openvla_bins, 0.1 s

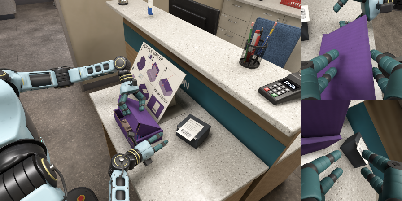R 37 170 805, 66 -26 71, 54 -50 -68, 34, tips 18 -25 131, 19 25 131, -19 25 131, -19 -25 131. L -73 44 872, 26 96 -5, -87 22 -45, 51, tips 19 38 131, 19 -30 130, -19 -36 131, -19 44 131. Base. Camera 746, 0 -76 -65

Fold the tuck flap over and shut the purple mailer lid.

142 127 132 109 127 115 78 128 128 128 128 128 128 128 128 128 128 128 128 127 130 129 131 132 124 126 128 128 128 128 128 128 128 128 128 128 128 128 128 128 128
